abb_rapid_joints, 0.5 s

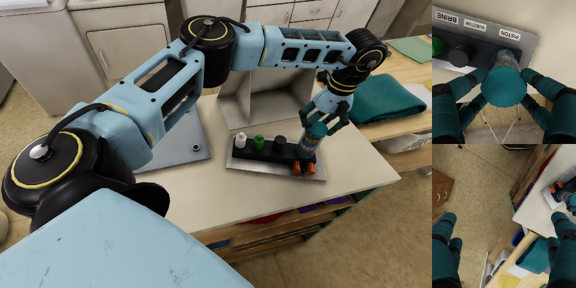R joints 139 7 -138 37 -33 110 108, 542 -180 488, 0 0 -100, 0 100 0, 112, tips 19 -66 131, 19 66 131, -19 66 131, -19 -66 131. L joints 94 23 -99 64 -83 85 2, 586 143 165, 0 0 -100, 78 -63 0, 39, tips 19 27 130, 19 -28 131, -19 -29 130, -19 29 131. Torso joints 786. Base. Head 46 52. Camera 108 54 599, 42 44 -79, 72 -69 0
T_ROB_R: MoveAbsJ [138.6,7.3,-138.2,36.8,-33.0,109.7,108.3], vmax, fine, tool0;
T_ROB_R: g_MoveTo 111.7;
T_ROB_R: Set_thumb [18.6,-65.8,131.2];
T_ROB_R: Set_index [18.6,65.7,131.2];
T_ROB_R: Set_middle [-18.6,65.7,131.2];
T_ROB_R: Set_ring [-18.6,-65.7,131.2];
T_ROB_L: MoveAbsJ [94.5,23.2,-99.3,64.3,-83.2,84.9,1.6], vmax, fine, tool0;
T_ROB_L: g_MoveTo 39.1;
T_ROB_L: Set_thumb [19.3,27.3,130.1];
T_ROB_L: Set_index [18.6,-28.0,130.5];
T_ROB_L: Set_middle [-18.6,-28.5,130.5];
T_ROB_L: Set_ring [-18.6,28.6,130.6];
Set_torso [786.1];
Set_base [0.0,0.0,0.0];
Set_head [46.2,52.0];

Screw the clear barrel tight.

T_ROB_R: MoveAbsJ [138.8,7.4,-138.1,37.1,-33.0,109.6,108.4], vmax, fine, tool0;
T_ROB_L: MoveAbsJ [93.0,23.4,-96.8,64.6,-85.3,86.0,-72.8], vmax, fine, tool0;
T_ROB_L: g_MoveTo 24.6;
T_ROB_L: Set_thumb [18.8,4.7,122.6];
T_ROB_L: Set_index [18.6,5.9,116.5];
T_ROB_L: Set_middle [-18.6,5.8,116.6];
T_ROB_L: Set_ring [-18.6,-6.2,116.3];
Set_base [0.0,-0.1,0.0];
Set_head [46.1,52.0];
